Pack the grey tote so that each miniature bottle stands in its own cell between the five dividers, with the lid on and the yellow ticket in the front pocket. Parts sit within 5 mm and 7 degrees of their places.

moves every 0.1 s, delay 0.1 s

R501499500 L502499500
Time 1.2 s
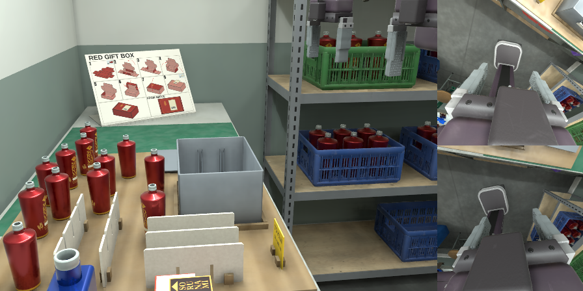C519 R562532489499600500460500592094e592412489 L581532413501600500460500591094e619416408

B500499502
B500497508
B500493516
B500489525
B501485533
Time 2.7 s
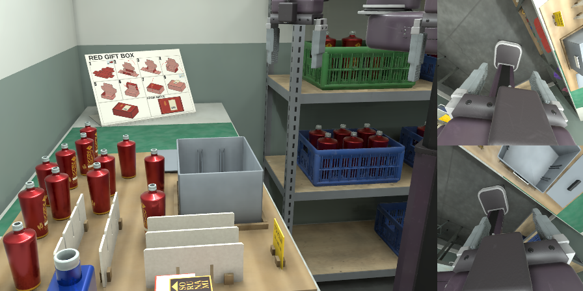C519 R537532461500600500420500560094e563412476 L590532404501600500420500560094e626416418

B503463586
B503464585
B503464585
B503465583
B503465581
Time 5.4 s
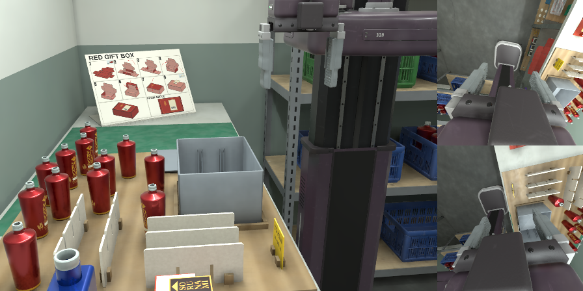C519 R531533407500600500400500490094e540413435 L609532401500600500401500490094e625417436

R501519501e500519500 L501518501e500519500
R501524501e499523498 L501524501e499523498
R501525502e499524496 L501526501e499524497
R500523502e499523497 L501524502e499523498
R500520501e500521500 L500520502e500521500
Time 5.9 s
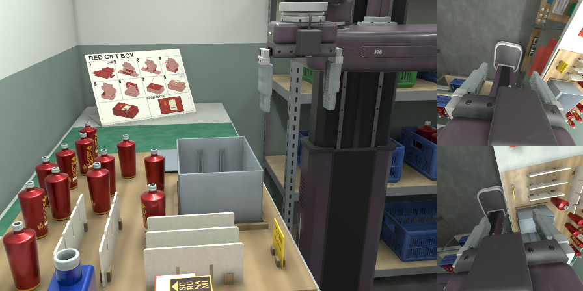C519 R531544407500600500400500490094e540424434 L609544401501600501401501490094e625429435

R501519501e500521501 L500519502e500521501
R501520502e501521501 L501519501e500521501
R501521502e500522500 L501521501e500522500
R501517501e501519503 L501518501e501520502
R501510501e502514506 L501511501e502514504
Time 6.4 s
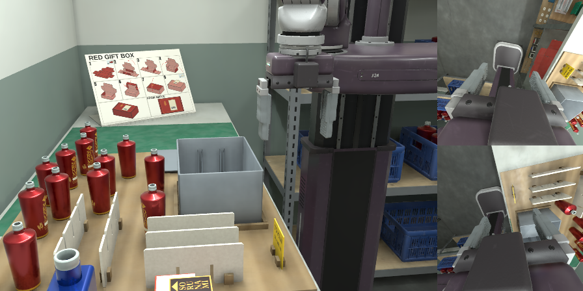C519 R531554407500600500400500490094e540433434 L609554401501600501401501490094e625438435

hold
hold
hold
hold
hold
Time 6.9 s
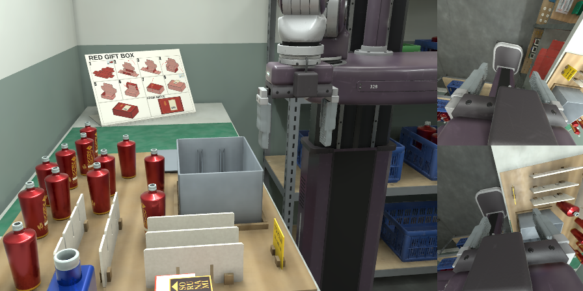C519 R531557407500600500400500490094e540437436 L609557401500600500401500490094e626441436

R488500502
R474500504
R459500506
R449501507500500501460
R445502508500500501460
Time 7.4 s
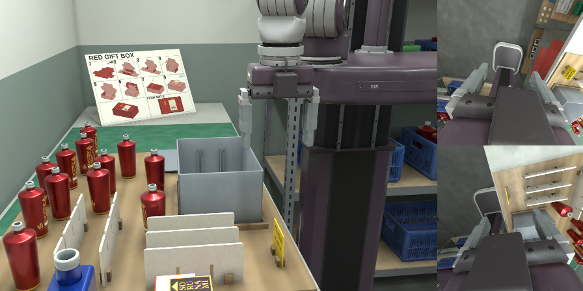C519 R521557408501600499400501490094e534438436 L609557401500600501401500490094e626441436

R444503508500500501460
R444504508501500501469
R445505508
R445508508
R445510508
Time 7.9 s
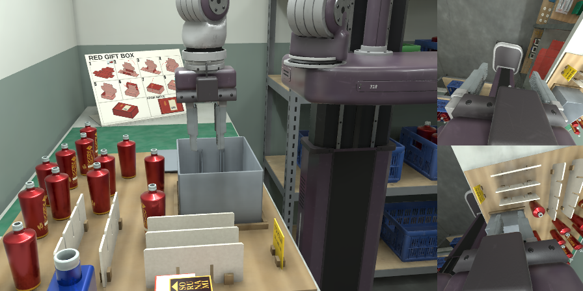C519 R491560411501600500401501490034e518443437 L609557401500600500401500490094e626441436

R446513508
R447516508
R449521508
R452526507 L501499501
R459534506
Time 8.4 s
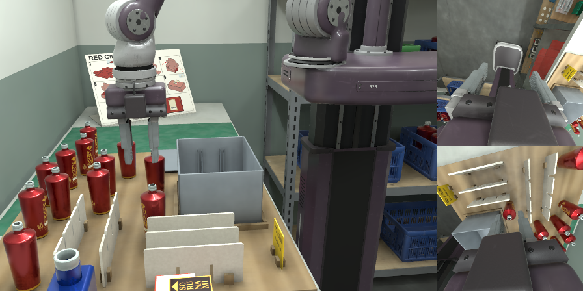C519 R463568415501600500401501490034e499456437 L609557401500600500401500490094e626441436

R467540505
R479539503
R490531502
R497517502
hold
